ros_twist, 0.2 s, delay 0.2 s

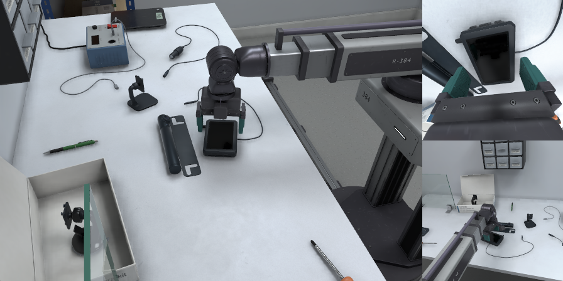R 558 -50 54, 0 -1 -100, -96 29 0, 94. Camera 768 732 709, -17 -73 -66, -97 23 0

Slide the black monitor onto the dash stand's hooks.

twist: {linear: {x: -0.001, y: 0.000, z: -0.076}, angular: {x: 0.00, y: 0.00, z: 0.00}}
gripper: {position: 0.094}
